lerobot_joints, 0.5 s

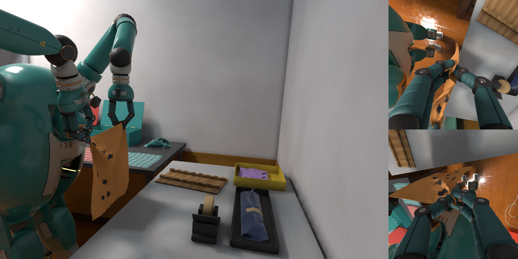R joints 129 91 -103 139 124 -59 163, 287 -155 271, -1 37 -93, -17 -91 -36, 0, tips 0 -7 146, 12 5 148, -12 0 146. L joints 155 47 -121 125 -43 56 84, 296 63 273, -1 4 -100, 99 17 0, 0, tips 0 5 146, 12 -5 147, -12 -5 148. Torso joints 477. Base. Camera 694 -788 420, -15 97 -17, 99 16 5
{"right_j1.pos": 128.7, "right_j2.pos": 91.5, "right_j3.pos": -102.7, "right_j4.pos": 139.4, "right_j5.pos": 123.6, "right_j6.pos": -58.9, "right_j7.pos": 163.5, "right_grip.pos": 0, "right_thumb_x.pos": 0.0, "right_thumb_y.pos": -7.0, "right_thumb_z.pos": 146.3, "right_index_x.pos": 11.5, "right_index_y.pos": 4.6, "right_index_z.pos": 148.3, "right_middle_x.pos": -11.5, "right_middle_y.pos": -0.1, "right_middle_z.pos": 145.5, "left_j1.pos": 155.3, "left_j2.pos": 47.2, "left_j3.pos": -120.7, "left_j4.pos": 124.8, "left_j5.pos": -43.2, "left_j6.pos": 55.5, "left_j7.pos": 83.9, "left_grip.pos": 0, "left_thumb_x.pos": 0.0, "left_thumb_y.pos": 5.2, "left_thumb_z.pos": 146.3, "left_index_x.pos": 11.5, "left_index_y.pos": -5.3, "left_index_z.pos": 146.7, "left_middle_x.pos": -11.5, "left_middle_y.pos": -4.7, "left_middle_z.pos": 148.0, "t1.pos": 476.8, "forward.pos": 0.0, "left.pos": 0.0, "turn_left.pos": 0.0}

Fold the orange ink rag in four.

{"right_j1.pos": 123.5, "right_j2.pos": 89.6, "right_j3.pos": -106.3, "right_j4.pos": 141.6, "right_j5.pos": 115.3, "right_j6.pos": -52.6, "right_j7.pos": 165.2, "right_grip.pos": 0, "right_thumb_x.pos": 0.0, "right_thumb_y.pos": 9.8, "right_thumb_z.pos": 137.6, "right_index_x.pos": 11.5, "right_index_y.pos": -11.2, "right_index_z.pos": 141.1, "right_middle_x.pos": -11.5, "right_middle_y.pos": -7.8, "right_middle_z.pos": 141.5, "left_j1.pos": 149.0, "left_j2.pos": 44.5, "left_j3.pos": -120.2, "left_j4.pos": 126.8, "left_j5.pos": -51.4, "left_j6.pos": 50.6, "left_j7.pos": 90.3, "left_grip.pos": 0, "left_thumb_x.pos": 0.0, "left_thumb_y.pos": -11.3, "left_thumb_z.pos": 137.8, "left_index_x.pos": 11.5, "left_index_y.pos": 6.2, "left_index_z.pos": 141.5, "left_middle_x.pos": -11.5, "left_middle_y.pos": 9.4, "left_middle_z.pos": 141.0, "t1.pos": 477.0, "forward.pos": 0.2, "left.pos": 0.0, "turn_left.pos": 0.0}
